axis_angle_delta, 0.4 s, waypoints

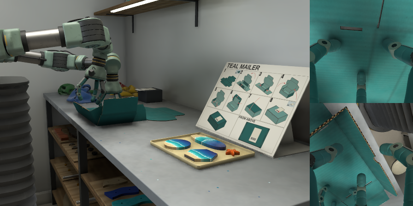R 460 -41 104, -26 1 -97, -47 87 13, 67, tips 0 -42 147, 36 21 146, -36 21 147. L 602 73 17, -1 -1 -100, 82 57 -1, 76, tips 0 46 147, 39 -24 146, -40 -23 147. Base. Camera 84 -1383 330, 45 88 -18, 89 -46 0

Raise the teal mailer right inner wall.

right position: 1.7 -0.2 -5.8; rotation: -0.07 0.97 0.23 0.1; gripper: 6.8; thumb: 0.0 0.0 -0.1; index: 0.0 0.0 0.0; middle: 0.0 0.0 0.0
left position: 0.0 0.1 -1.2; rotation: 0.30 -0.76 0.58 0.7; gripper: 8.2; thumb: 0.0 0.0 0.0; index: 0.3 -0.1 0.2; middle: -0.5 -0.2 0.2
base: 0.0 0.0 0.0
